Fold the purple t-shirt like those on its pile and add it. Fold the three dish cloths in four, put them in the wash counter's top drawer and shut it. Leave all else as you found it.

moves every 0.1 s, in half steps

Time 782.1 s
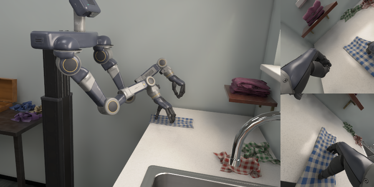C515 R541628599500600497591499459091t514493625i521599626m504600626r488599622l472599605e462599559 L565602635507600497406508533000t512456621i521449626m503449626r488449622l472447609e484604632

R484506503500510500500t502494498i500507498m500507499
R486506503501508502500t502495498i500506498
R487506502500506500500t502495499i500501500m500503500
R489504501498504501500i500498501
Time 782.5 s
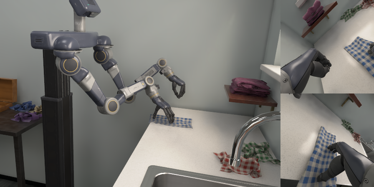C515 R539628600500600497589499454096t515489623i521606624m504607625r488604621l472603603e461599560 L565602635507600498406508533000t512456621i521449626m503449626r488449622l472447609e484604632

hold
Rm500499500
Rt500499499
Rt500500499m500498500
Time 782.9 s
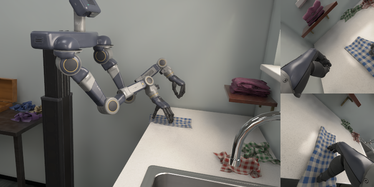C515 R539628600499600496588499453096t516488623i521604625m504606625r488604621l472603603e461599560 L565602635507600498406508533000t512456621i521449626m503449626r488449622l472447609e484604632

Rt500501500
R495500498m500498501 L497498499499500498500t499503501i500499500m500498499r499497500l500498501
R496492497502498499500t501502501i500498501 Lt499513502i501487502m500490500r499488501l497489501
R499478494502496499500t500503501m499498501 L493496499498500496500t499523502i501482501m500483501r500483501l499484501
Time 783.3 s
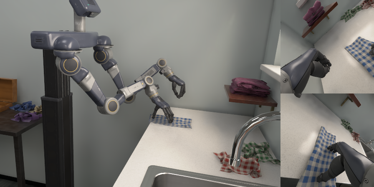C515 R538628600499600496589499454096t516489623i521604625m504605625r488604621l472603603e461600560 L565602635508600497406508533000t512459622i522446626m503446625r487445622l471443610e484605632

R499460489503492496500i500499500 L488494499499500494500t500523501i500482500m501485500r501481500l501485500
R501448484505488496500t499501501i500502500 L484496499498500492500t501514501i499488499m501486500l501489499
R501446475503486496500t499500500 L479496499496500491500t502506500r500493499l501491499
R502448463502482495500 L472500498494502487500m500495500
